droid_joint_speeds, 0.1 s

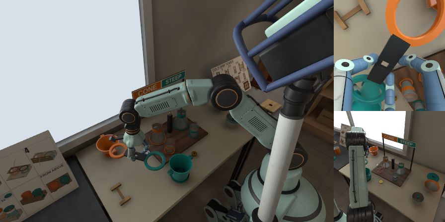R joints -47 35 69 -8 68 107, 406 431 133, 0 1 -100, 53 -84 0, 39, tips 0 -31 147, 22 14 145, -22 14 145. Torso joints 169. Base. Camera -103 675 841, 59 -49 -64, -64 -77 0

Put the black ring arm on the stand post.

[0.32, -0.32, 0.27, -0.04, 0.03, -1.00, 0.83, 0.000, 0.000, 0.000, -0.037, 0.025, 0.000, 0.039, 0.016, -0.001, 0.000, 0.000, 0.000, 0.00]
